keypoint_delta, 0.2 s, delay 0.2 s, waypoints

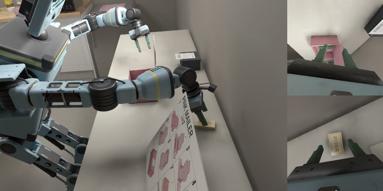R 197 640 737, 40 91 -8, -21 1 -98, 80. L -45 540 1256, 23 83 -51, 95 -29 -4, 49. Base. Camera 1537, -5 57 82, 100 9 0

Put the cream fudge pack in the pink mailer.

R500499500 L509501509513492505513485477 B500499500
